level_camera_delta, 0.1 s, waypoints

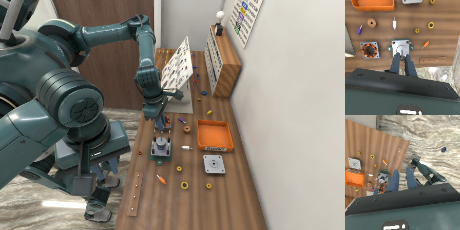R -119 362 170, 1 100 0, -88 1 -47, 19. L -8 499 424, 21 97 -7, -30 -1 -95, 14. Base. Camera 687, 5 72 69, 100 -7 0

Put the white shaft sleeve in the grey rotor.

R500500500500500500500 L502520500500500500492 B500500500
